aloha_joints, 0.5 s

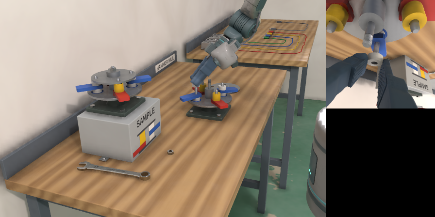R joints 30 29 121 79 38 -124, 563 -134 129, 55 38 -74, -46 88 11, 23. Torso joints 180. Camera 174 982 530, 39 -84 -39, -91 -40 -4
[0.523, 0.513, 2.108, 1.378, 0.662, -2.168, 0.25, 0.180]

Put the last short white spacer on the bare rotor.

[0.524, 0.535, 2.112, 1.411, 0.658, -2.210, 0.15, 0.180]
